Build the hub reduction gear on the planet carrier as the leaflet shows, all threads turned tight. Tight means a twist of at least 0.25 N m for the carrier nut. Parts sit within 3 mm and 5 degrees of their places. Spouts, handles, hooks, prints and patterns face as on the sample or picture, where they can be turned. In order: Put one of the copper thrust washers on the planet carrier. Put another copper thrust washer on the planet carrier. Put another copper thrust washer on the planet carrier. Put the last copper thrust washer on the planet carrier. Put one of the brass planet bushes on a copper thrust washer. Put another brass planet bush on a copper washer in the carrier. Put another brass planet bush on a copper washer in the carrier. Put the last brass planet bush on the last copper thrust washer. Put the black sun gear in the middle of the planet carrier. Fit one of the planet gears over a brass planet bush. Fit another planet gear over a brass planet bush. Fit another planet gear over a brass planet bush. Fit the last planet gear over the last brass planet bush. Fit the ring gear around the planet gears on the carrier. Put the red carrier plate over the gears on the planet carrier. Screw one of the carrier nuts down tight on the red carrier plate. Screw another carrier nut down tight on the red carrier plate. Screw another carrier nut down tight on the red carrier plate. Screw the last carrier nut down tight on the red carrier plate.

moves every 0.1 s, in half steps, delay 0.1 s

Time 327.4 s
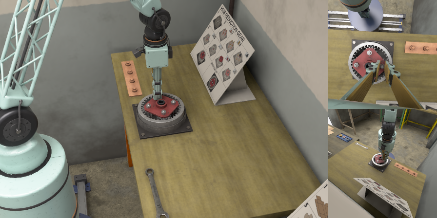C541 R491759580500600501488499599017e438575542

hold
hold
R500500500500504500500
R499500503500530500500
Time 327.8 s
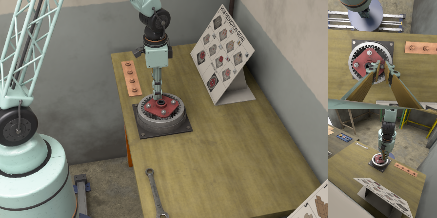C541 R491759580500600501489499599016e438575542

R499500503500562500500
R500500504500576500500
R501500504501576502500
R501500504501576502500
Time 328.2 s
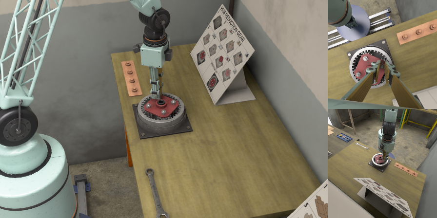C541 R491759580500600500534499594016e438576543

R501500504500578500500
R501500504500578500500
R503500503501578502500
R503500501500576500500
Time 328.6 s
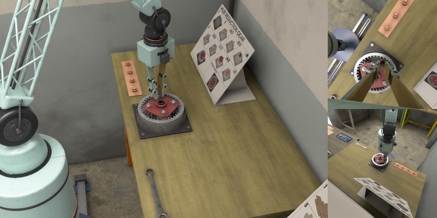C541 R491759581501600500581499558016e438576543

R503500501500576500500
R503500501500578500500
R504500500500578500500
R504500500500578500500
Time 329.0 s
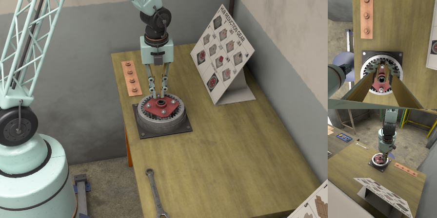C541 R492759581501600500600499503016e438576544

R504500499500580500500
R504500499500580500500
R504500499500580500500
R503500497500582500500
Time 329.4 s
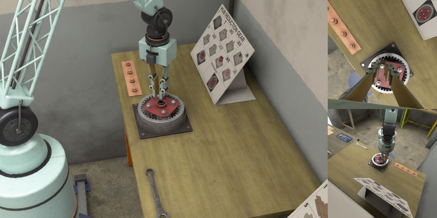C541 R493759581500600499583499445016e439576544

R503500497500582500500
R501500497500580500500
R501500497500580500500
R501500497500568500500
